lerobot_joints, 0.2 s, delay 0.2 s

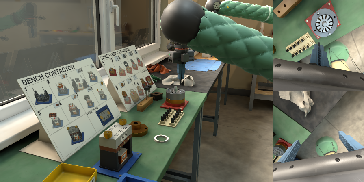R joints 117 48 -98 100 -70 98 -108, 757 -248 280, 0 1 -100, -32 -95 0, 110. L joints 124 45 -115 114 111 -81 34, 689 179 167, 0 0 -100, -48 -88 0, 3. Torso joints 463. Camera 51 1210 474, 63 -71 -30, -75 -66 -1
{"right_j1.pos": 117.2, "right_j2.pos": 47.8, "right_j3.pos": -98.1, "right_j4.pos": 100.2, "right_j5.pos": -70.0, "right_j6.pos": 98.3, "right_j7.pos": -108.4, "right_grip.pos": 100, "left_j1.pos": 123.5, "left_j2.pos": 45.1, "left_j3.pos": -114.6, "left_j4.pos": 114.0, "left_j5.pos": 111.0, "left_j6.pos": -81.2, "left_j7.pos": 33.6, "left_grip.pos": 3, "t1.pos": 462.6}

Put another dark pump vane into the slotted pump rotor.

{"right_j1.pos": 117.3, "right_j2.pos": 47.8, "right_j3.pos": -98.1, "right_j4.pos": 100.3, "right_j5.pos": -70.0, "right_j6.pos": 98.3, "right_j7.pos": -108.4, "right_grip.pos": 100, "left_j1.pos": 117.4, "left_j2.pos": 39.9, "left_j3.pos": -108.8, "left_j4.pos": 108.1, "left_j5.pos": 109.0, "left_j6.pos": -82.9, "left_j7.pos": -12.1, "left_grip.pos": 0, "t1.pos": 463.0}
